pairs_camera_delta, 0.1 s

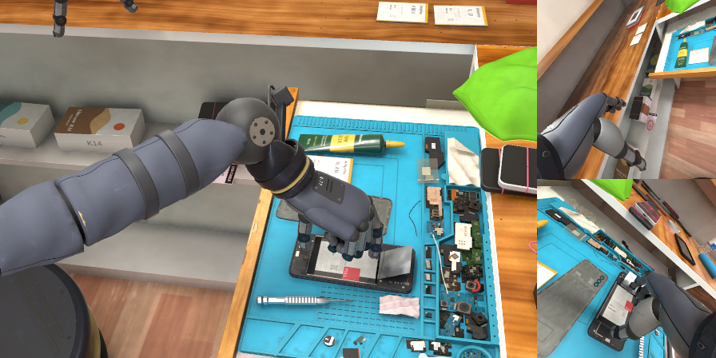R 93 87 829, 6 72 69, 98 10 -18, 49, tips 15 3 125, 15 90 126, 6 44 74, -10 40 66, -22 39 59. L -262 -246 965, 6 72 69, -82 43 -38, 96, tips 15 12 123, 21 -106 124, 4 -106 125, -13 -107 122, -28 -104 102. Camera 1338, -6 -72 -69

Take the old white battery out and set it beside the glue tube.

R: position x=+3 y=+2 z=+1 grip=-4 thumb thumb_x=+0 thumb_y=+3 thumb_z=+0 index index_x=+0 index_y=-3 index_z=+0 middle middle_x=+0 middle_y=+0 middle_z=+1 ring ring_x=+0 ring_y=-1 ring_z=+0 little little_x=+1 little_y=+0 little_z=+0 | L: position x=+0 y=+0 z=+0
